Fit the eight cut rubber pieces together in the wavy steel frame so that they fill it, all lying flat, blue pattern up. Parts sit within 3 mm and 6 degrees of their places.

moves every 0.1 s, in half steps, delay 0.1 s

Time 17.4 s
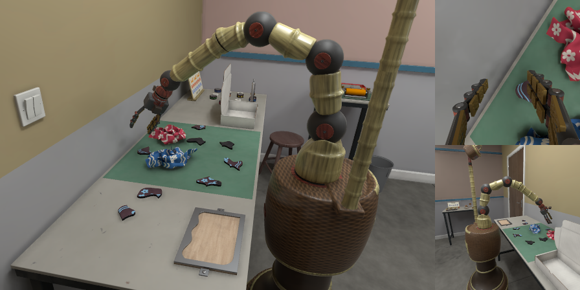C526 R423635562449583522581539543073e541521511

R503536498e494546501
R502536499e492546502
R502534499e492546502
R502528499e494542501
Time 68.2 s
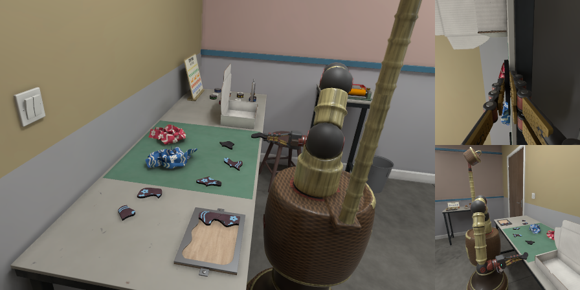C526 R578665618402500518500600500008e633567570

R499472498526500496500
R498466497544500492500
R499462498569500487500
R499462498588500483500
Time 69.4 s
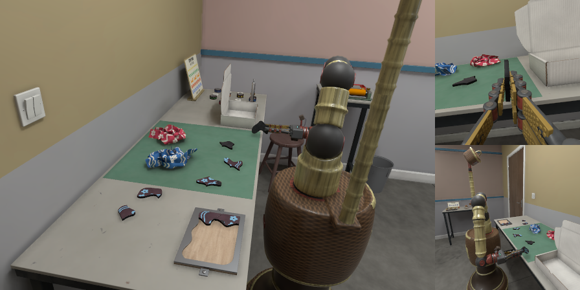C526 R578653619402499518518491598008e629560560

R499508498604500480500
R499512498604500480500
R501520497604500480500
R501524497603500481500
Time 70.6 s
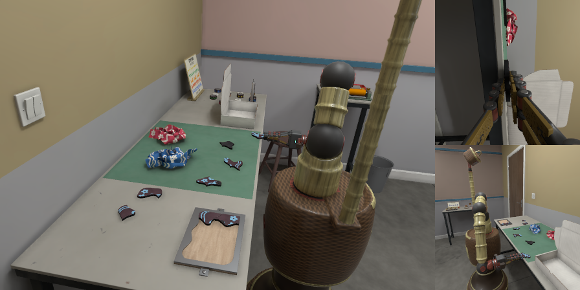C526 R578664618402500518500400500009e628573559

hold
hold
hold
hold
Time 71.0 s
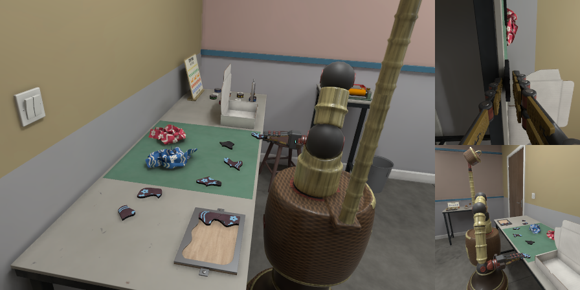C526 R578665619402500518500400500023e628573559

hold
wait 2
R505498497
R513498495
R526496494501500497500
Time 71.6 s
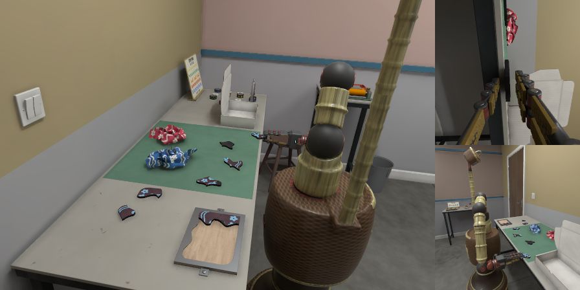C526 R578665618402500518500400500030e629573559

R535490493503500494500
R535482493506500483500
R528472493510498469540
R511460496513496451540e471404438
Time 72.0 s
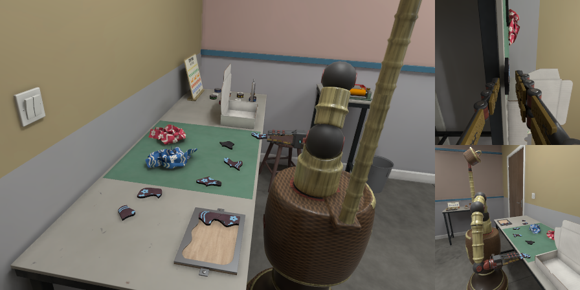C526 R585663617402507518492400498030e631566554

R495452499516492437540
R482448501517488430540
R476452503516486428540
R473462505515482426540
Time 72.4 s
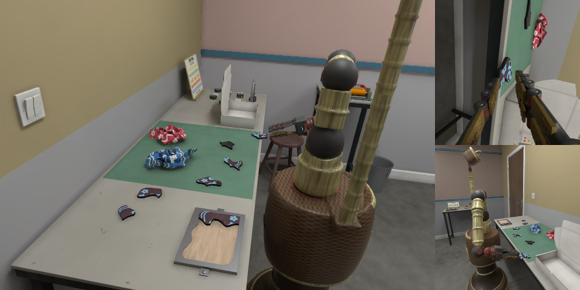C526 R584655617410540516458410488031e623548542

R471470506513478427540
R470482508508476428540
R468492509507474429539
R467498510503472431500
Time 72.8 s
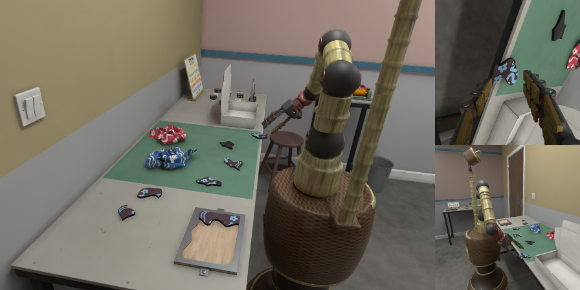C526 R579650618439578511423443472063e608531530

R467498508502470432500
R472498507498472438500
R476498507496474446500
R486498504496482461500
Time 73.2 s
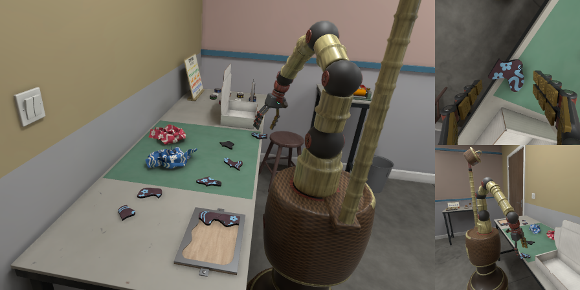C526 R572650620479598504412483455093e596526530

R492498502496488474500
hold
hold
R502496496500500500500
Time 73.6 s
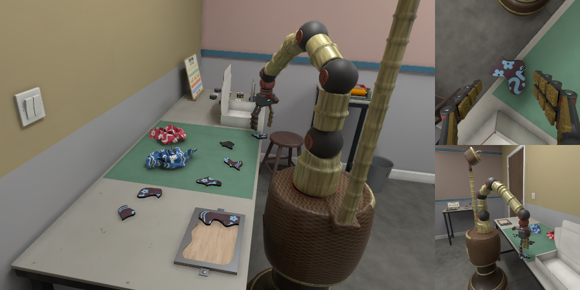C526 R570651621500600500415500447093e590527534

hold
hold
R502504499
R502512499
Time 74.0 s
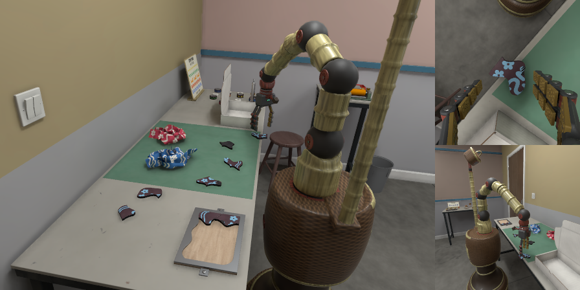C526 R569650621500600500416500446093e590527534

R501522497
R501528497500498500500
R501530497
R502528499
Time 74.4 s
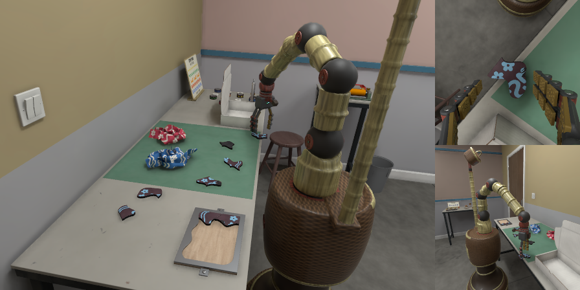C526 R569655621500600500416500446093e589528536

R502522499
R502514496
R501506497
R501502497
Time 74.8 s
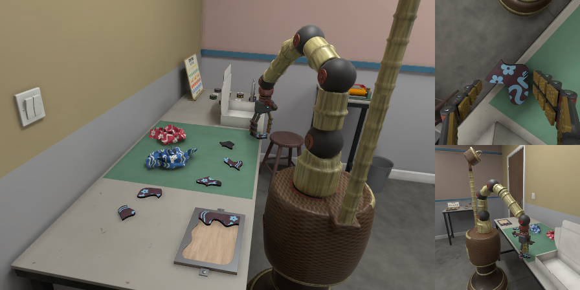C526 R569660621500600499416500446093e589530538

hold
hold
R502496499500500500483
hold
hold
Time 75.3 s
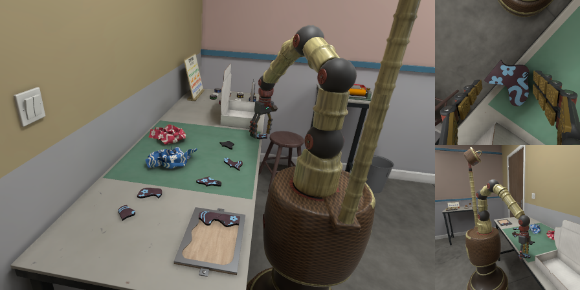C526 R569661621500600499416500446093e589531538

hold
hold
hold
hold
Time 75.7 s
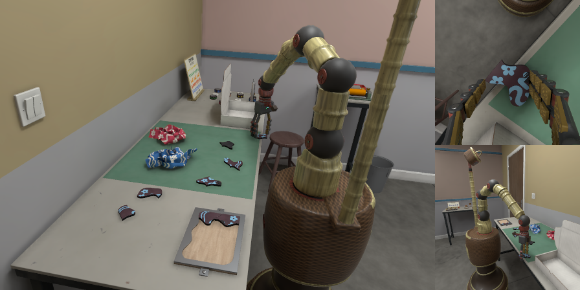C526 R569661621500600500416500446080e589531538

hold
hold
hold
hold
hold
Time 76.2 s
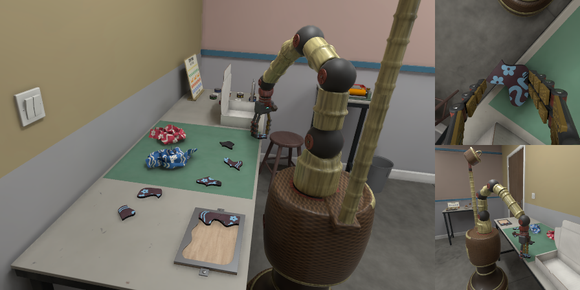C526 R569661621500600500416500446078e589531538

R505498497
hold
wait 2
R501490497
R501478497
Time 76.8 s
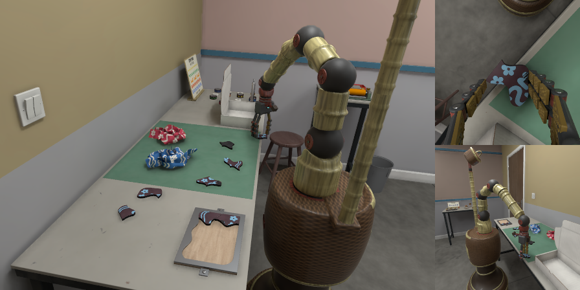C526 R570661621500600499416500446078e589531538

R502460499
R502444499
R502430499
R501424497
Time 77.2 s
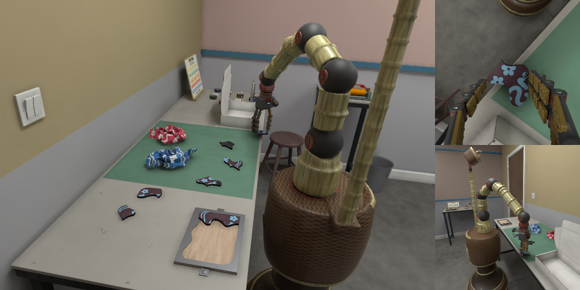C526 R570653621500600500416500446078e590528535

R498426489
R496438477
R490462455
R483488431
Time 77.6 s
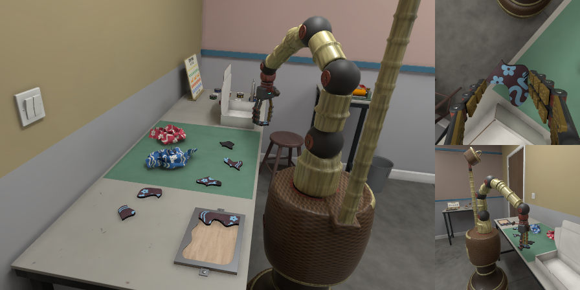C526 R569640618500600500416500446078e591522529

R475514403
R467530385
R456536382
R442532390e495498445
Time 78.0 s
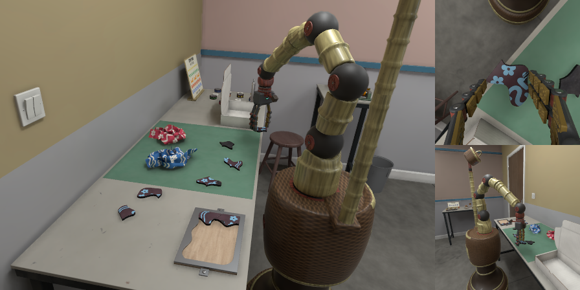C526 R563644599500600500416501446078e591518517

R425522400e490500455
R412510406e488500463
R400494413e484494470
R397488412e484496472
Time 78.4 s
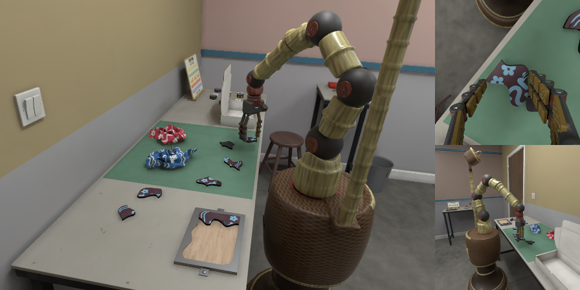C526 R545648577501600500416501446078e589517504

R398486409e485496474
R402486405e486496476
R408488399e486496476
R412490394e487498478
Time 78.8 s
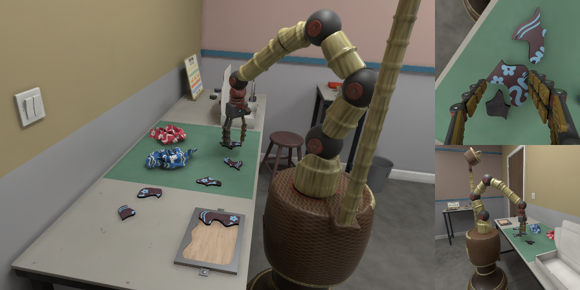C526 R525646558502600501416502446078e586516499

R420492387e489498477
R427492383e491498477
R435492378e493498476
R442496374e492500479
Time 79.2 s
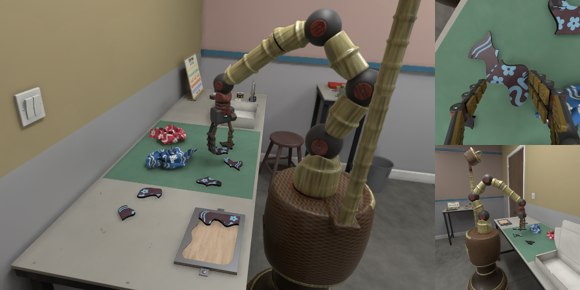C526 R512645538502600501416502446078e585516495

R452496371e494500478
R460498368e494500478
R467496366e497500479
R475498364e495500480
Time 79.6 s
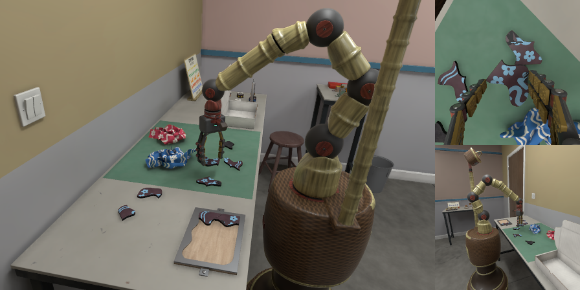C526 R502645509502600501416502446078e585516489

R485498365e498500480
R494500364e498500480
R505500362e500500481
R514502362e500500481
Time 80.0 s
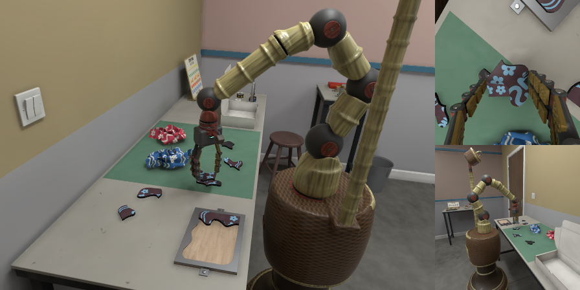C526 R500646482501600502416502446078e585516484

R523504366e502502480
R531504368496502500500e504502479
R542506371e505502481
R550506376e504500479
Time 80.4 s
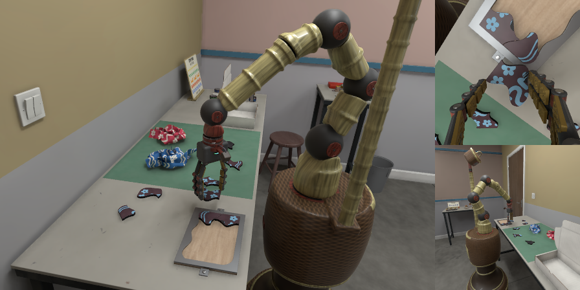C526 R506647455501600502416502447078e586516480

R554512387e502502480
R553516404
R543524431
R529526455
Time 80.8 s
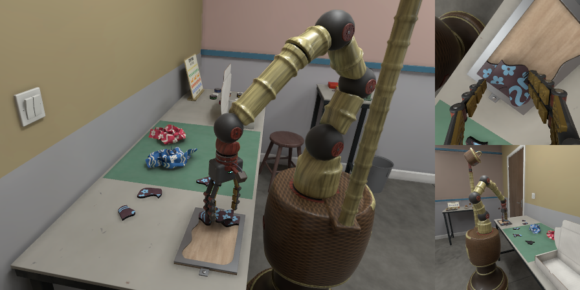C526 R516651436500600502416501447078e587517476

R515522477
R507516491
hold
hold
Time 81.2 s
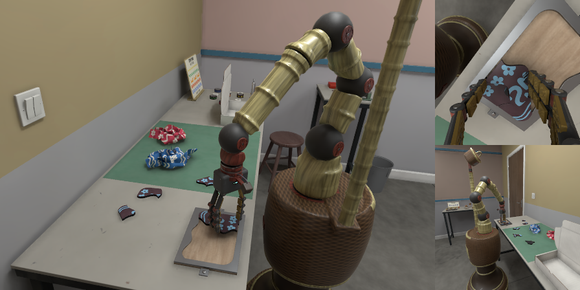C526 R518655433501600501416501447078e585518475

R501496502
R501498502498500501500
hold
hold
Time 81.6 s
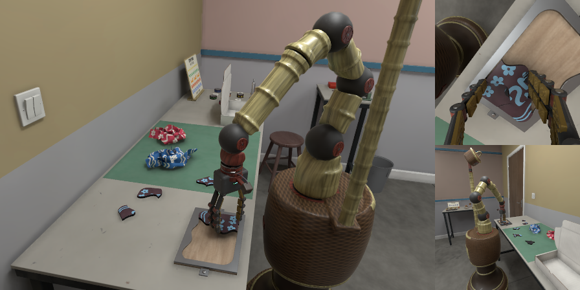C526 R518655433501600500416501446078e585518475

R501498502
R500502500499500498500
R500508500
R501508502
R504506502
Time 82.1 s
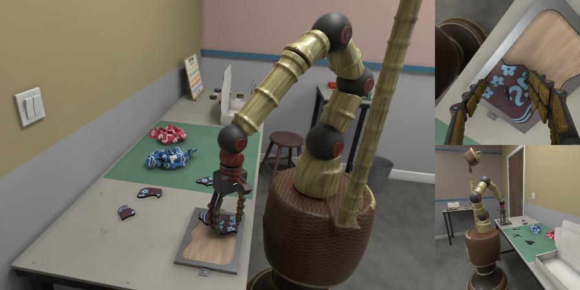C526 R518656432502600500415501447078e584518474

R502502503500500500500
hold
R501500502
hold
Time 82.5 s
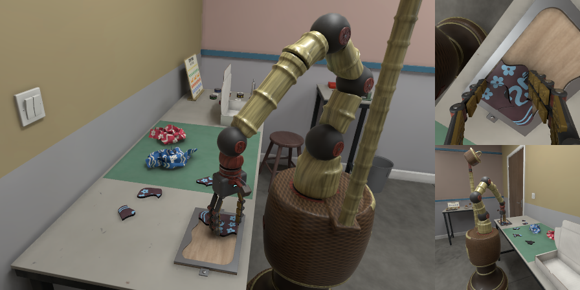C526 R518658433502600500415501447078e583519474

R504498502
hold
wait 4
R503498505
hold
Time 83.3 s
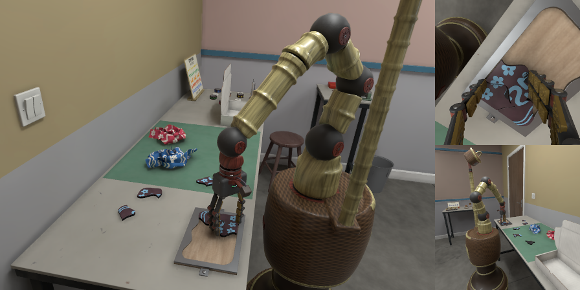C526 R518658433502600500415501447078e583519474

hold
hold
R502498503500500500510
hold
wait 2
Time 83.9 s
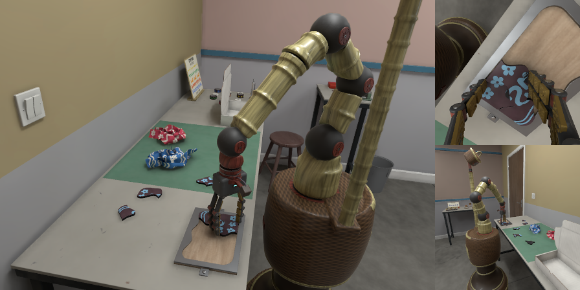C526 R518658433502600500415502447078e583519474

hold
hold
hold
hold
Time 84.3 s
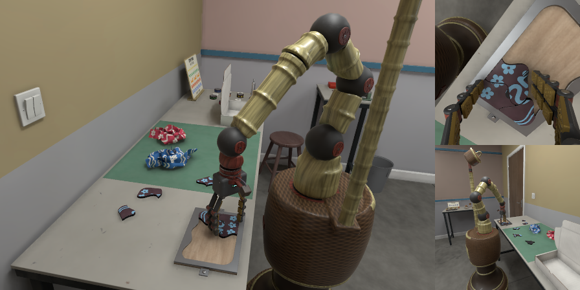C526 R518658433502600500415502447088e583519474

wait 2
R501488502
R500480504
R496470514
R489464529500500500497
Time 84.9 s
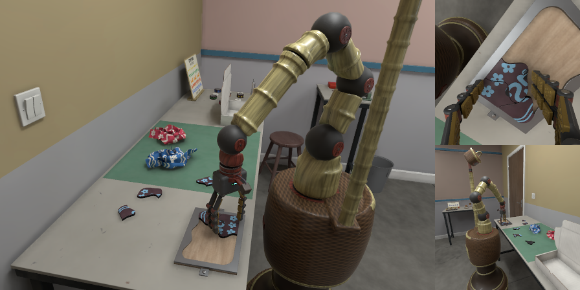C526 R518655434502600500415502447088e585518475

R480460556
R471462580501502502500
R466468604
R467472617501502502500
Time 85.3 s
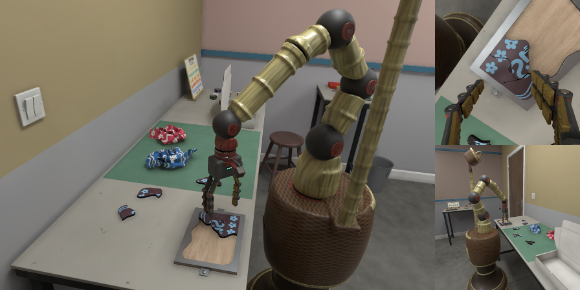C526 R513649446501600499415501447085e588516479

R472476626501502502500
R479480626
R489484627503502501500
R497486629
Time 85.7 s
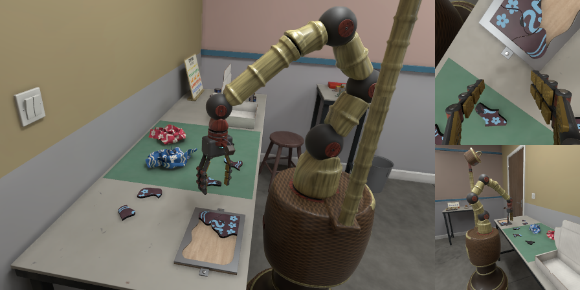C526 R507645473501600498414500448085e591514484

R505490631504502500500
R512494630
R521498629503502498500
R529502629
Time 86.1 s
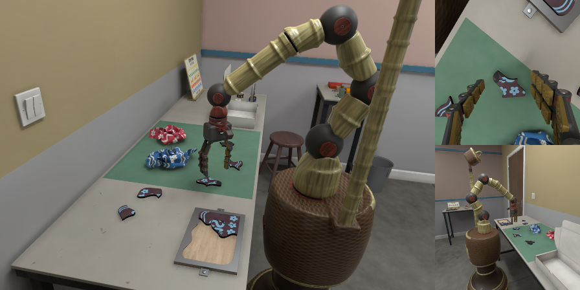C526 R508643495501600498414500449085e592513486

R539506626
R546508621503502501500
R556510618
R562514612
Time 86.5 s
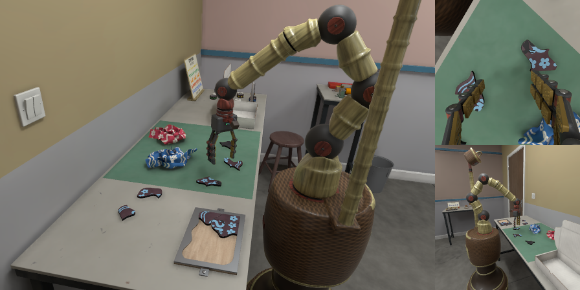C526 R516645520501600497413499450085e593513488

R563516600503502498500
R556514583
R543510558503502498500
R530506536
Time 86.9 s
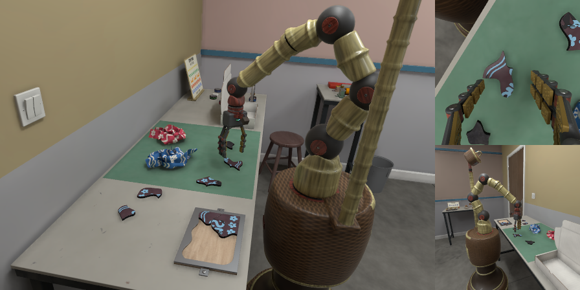C526 R528648540501600498413499451085e593514491

R516504516
hold
R503498501
hold
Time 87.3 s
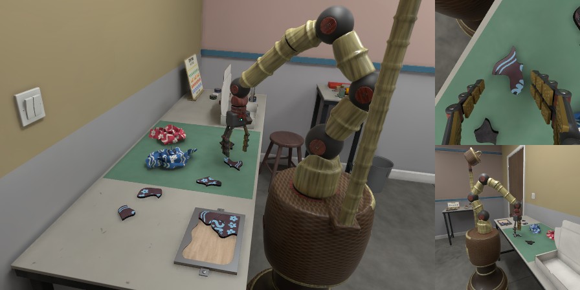C526 R530649542501600498413500451085e592514492

hold
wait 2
R501498497
hold
hold
